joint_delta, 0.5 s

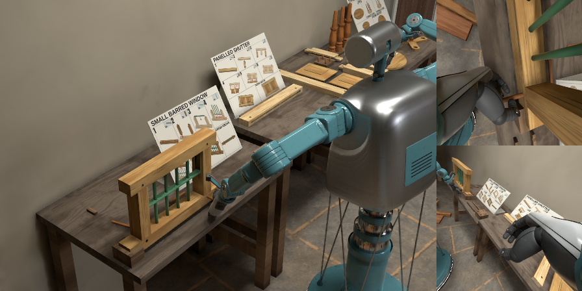R joints 63 105 -44 105 141 -73 -32, 359 -402 353, -14 33 -93, 77 63 10, 23, tips 15 28 125, 24 66 125, 6 66 125. L joints 84 101 -124 107 -112 8 -25, 377 494 44, 79 -49 -37, 11 -47 87, 9, tips 18 -30 106, 18 -64 108, 6 -43 74. Torso joints 272. Base. Camera -1037 1617 1387, 66 -54 -52, -63 -78 0

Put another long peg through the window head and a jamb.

R500499501500499500501500t500500500i500500500m500500500 L549566473573415543550501t500500500i500500500m500500501 B500500500
